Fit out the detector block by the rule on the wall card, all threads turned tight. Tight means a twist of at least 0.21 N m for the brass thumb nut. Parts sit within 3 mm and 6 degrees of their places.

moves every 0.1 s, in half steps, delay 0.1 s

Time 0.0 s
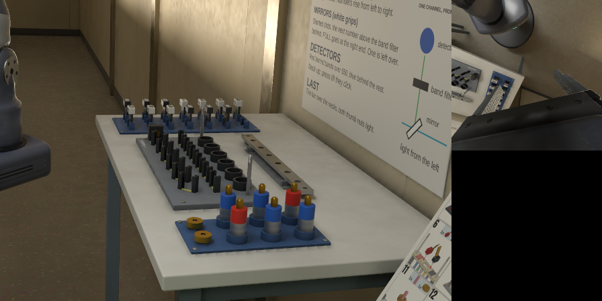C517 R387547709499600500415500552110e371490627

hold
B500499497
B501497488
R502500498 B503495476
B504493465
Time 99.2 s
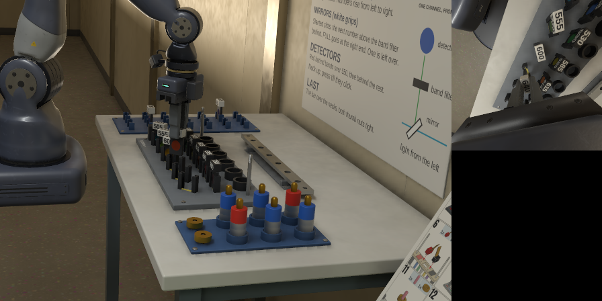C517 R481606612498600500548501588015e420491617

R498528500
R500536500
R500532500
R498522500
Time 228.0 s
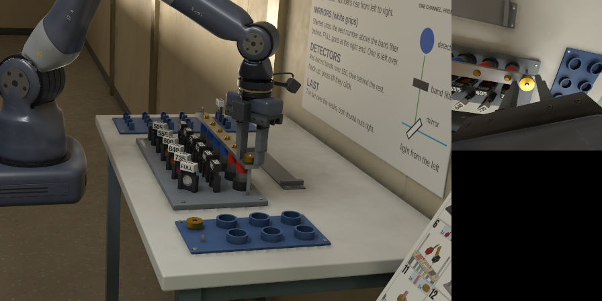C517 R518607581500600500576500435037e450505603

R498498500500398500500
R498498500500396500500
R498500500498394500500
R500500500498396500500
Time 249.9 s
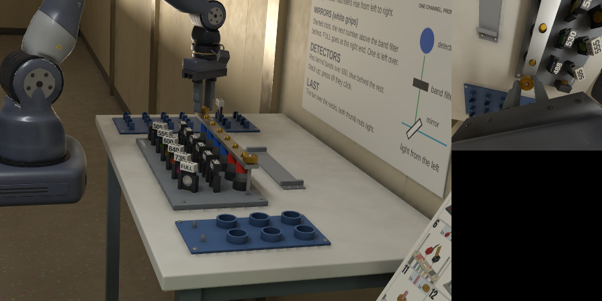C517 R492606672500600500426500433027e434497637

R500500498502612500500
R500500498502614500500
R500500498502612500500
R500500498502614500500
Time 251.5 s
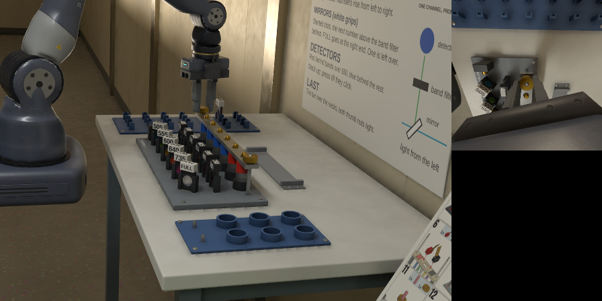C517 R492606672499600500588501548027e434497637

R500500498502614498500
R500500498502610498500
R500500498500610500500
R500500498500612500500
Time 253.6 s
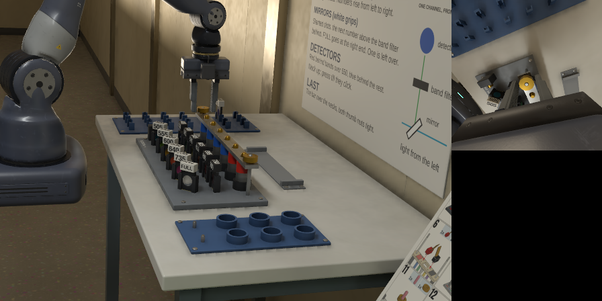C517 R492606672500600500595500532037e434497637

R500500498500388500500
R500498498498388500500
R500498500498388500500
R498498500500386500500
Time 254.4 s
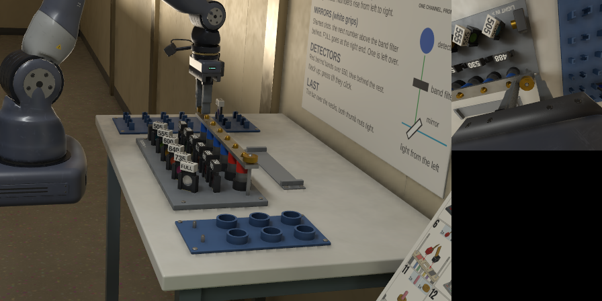C517 R492606672500600500457500590037e434497637

R500498498498386500500
R500500500500386500500
R498500498500388500500
R498498498500388500500
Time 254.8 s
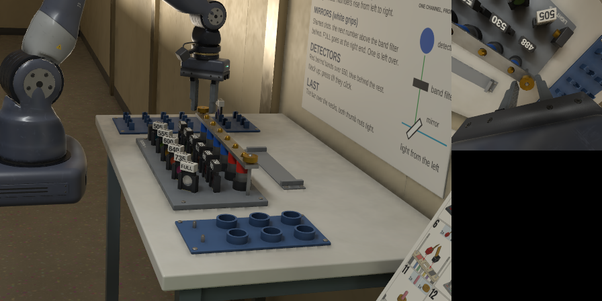C517 R492606672500600500404500527037e434497637

R500498498500388500500
R500498498500388500500
R500500498498388500500
R500500500500388498500
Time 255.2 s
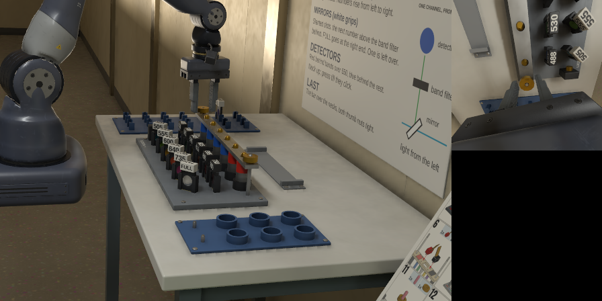C517 R492606672500600500416500446037e434497637

R498500500500386500500
R498498498500394500463
R500498498500436500500
R500498498500476500500
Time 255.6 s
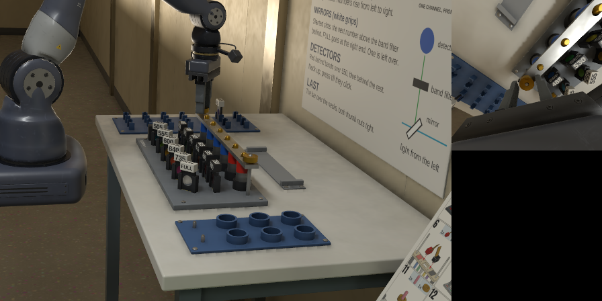C517 R492606672500600500482500402035e434497637

hold
R500498498500508500500
R500500498500548500500
R500500498500590500500
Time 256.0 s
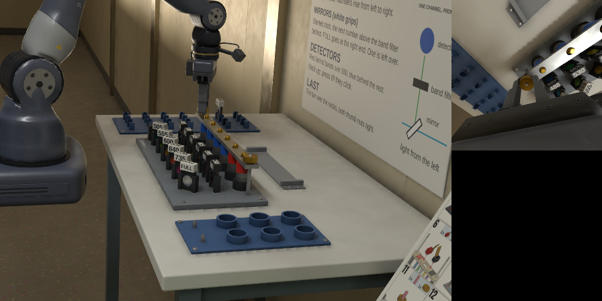C517 R492606672500600500491500400027e434497637

R500500498500608500500
R500500498500612498500
R500500498500612498500
R500500498502614500500
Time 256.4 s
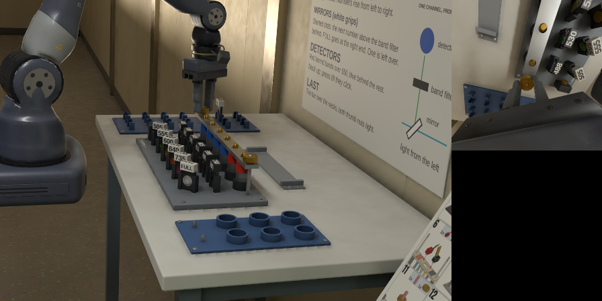C517 R492606672500600500426500433027e434497637

R500500498502612500500
R500500498502612498500
R500500498500612498500
R500500498500614500500
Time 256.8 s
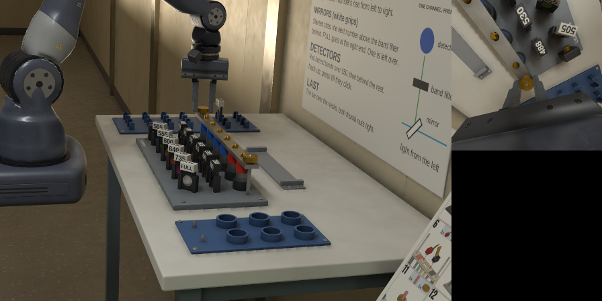C517 R492606672500600500401500511027e434497637

R500500498502612500500
R500500498502612498500
R500500498500612498500
R500500498500612500500
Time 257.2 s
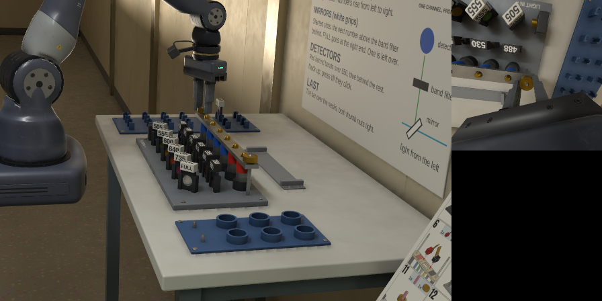C517 R492607672500600500443500582027e434497637

R500500498502612500500
R500500498502612498500
R500500498502612500500
R500500498502614500500
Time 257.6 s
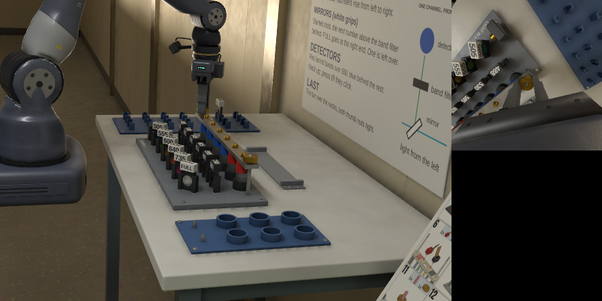C517 R492607672500600500523500597027e434497637

R500500498502612500500
R500500498502610498500
R500500498500612498500
R500500498500614498500
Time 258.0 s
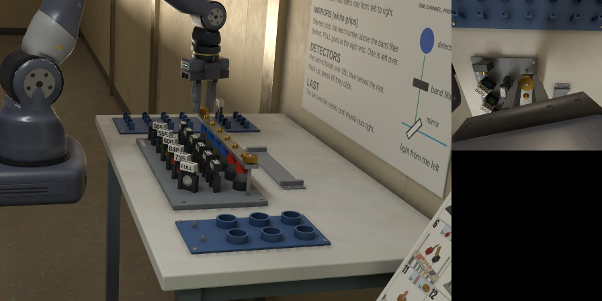C517 R492607672500600500588500547027e434498637

R500500498502612498500
R500500498502612498500
R500500498500612498500
R500500498500604500500
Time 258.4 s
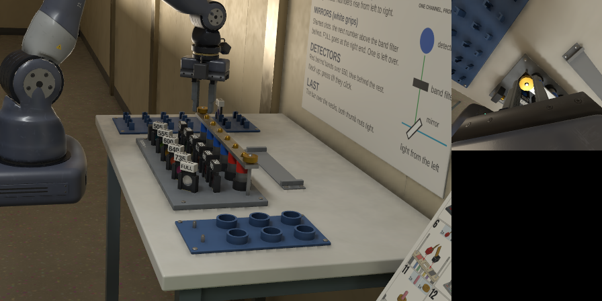C517 R492607672500600500594500465027e434498637

R500500498500566500500
R500500498500522500500
hold
hold
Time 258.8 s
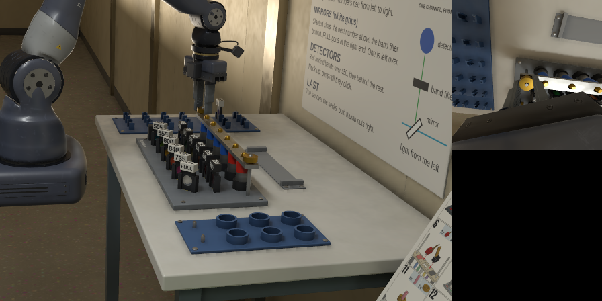C517 R492607672500600500565500424027e434498637

R500500498500500500510
hold
hold
hold
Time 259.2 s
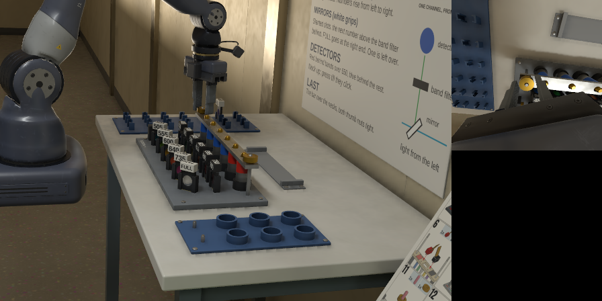C517 R492607672500600500565500424037e435498637

R498498498500492498500
R498498498500452500500
R500498500500410500500
R500500500500392500500
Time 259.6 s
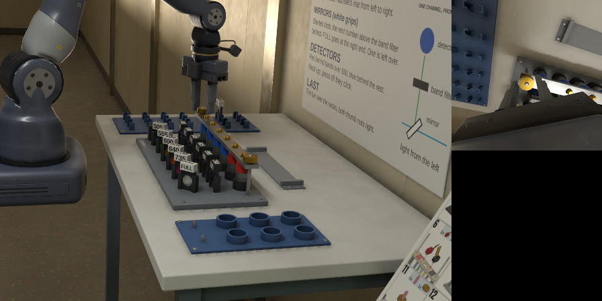C517 R492607672500600500582500442037e434497637

R498500498500390500500
R498498498500388500500
R500498498500386500500
R500498498500388500500
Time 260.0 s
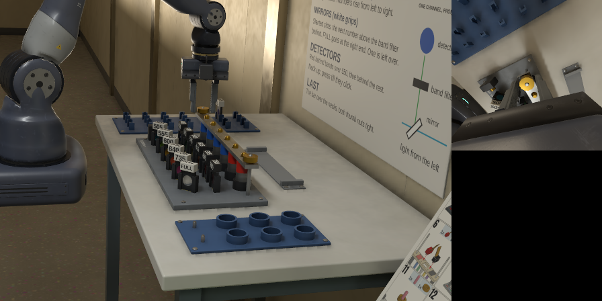C517 R492607672500600500598500521037e434497637

R500500498498386500500
R500500498498388500500
R500500500500388500500
R500498498500388500500
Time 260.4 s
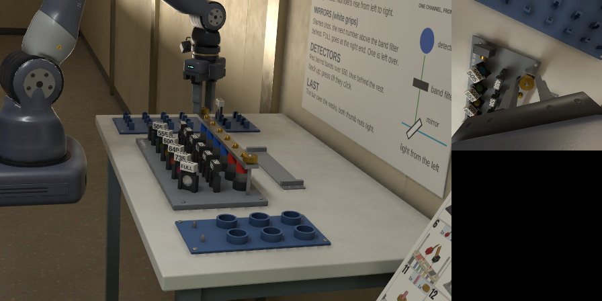C517 R492607672500600500548500588037e434498637

R498498498500388500500
R498498498500388500500
R500500498498388500500
R500500498498390500500
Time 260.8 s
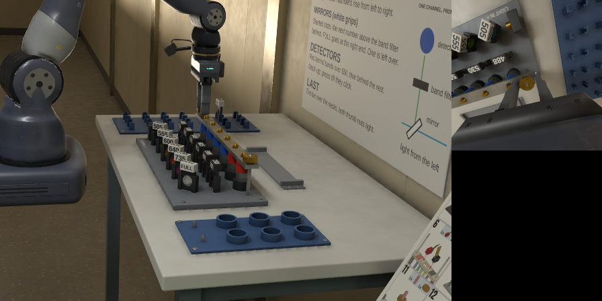C517 R492607672500600500466500594037e434497637

R498498500500388500500
R498498498500388500500
R500500498498390500500
R500500498498388500500
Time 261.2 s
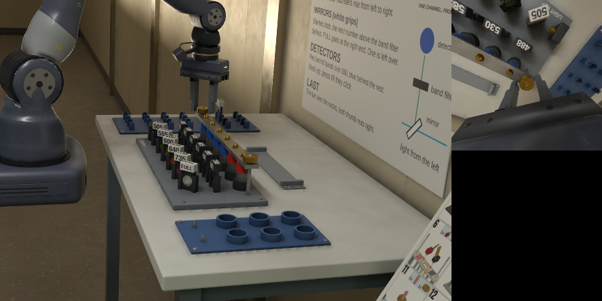C517 R492607672500600500407500537037e434497637

R500498500500388500500
R500498498500386500500
R500498498500388500500
R498500498500388500500
